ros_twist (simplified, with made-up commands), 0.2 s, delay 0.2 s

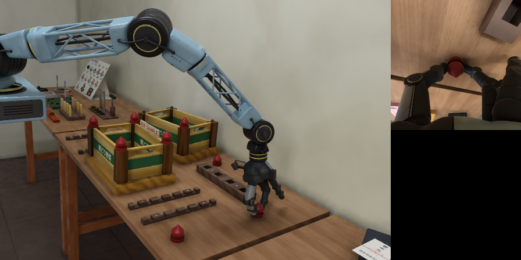R 762 -523 34, 6 -11 -99, 96 26 3, 30, tips 0 -29 176, 30 117 164, 0 25 178, -30 118 163. Base. Camera -96 -1284 648, 57 77 -30, 82 -57 7

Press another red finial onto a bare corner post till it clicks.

twist: {linear: {x: 0.065, y: 0.172, z: 0.118}, angular: {x: 0.00, y: -0.01, z: 0.40}}
gripper: {position: 0.015}
thumb: {thumb_x: 0.000, thumb_y: 0.012, thumb_z: -0.001}
index: {index_x: 0.000, index_y: -0.013, index_z: 0.014}
middle: {middle_x: 0.000, middle_y: -0.014, middle_z: -0.004}
ring: {ring_x: 0.000, ring_y: -0.020, ring_z: 0.014}
cmd_vel: {linear: {x: 0.000, y: 0.000}, angular: {z: 0.00}}
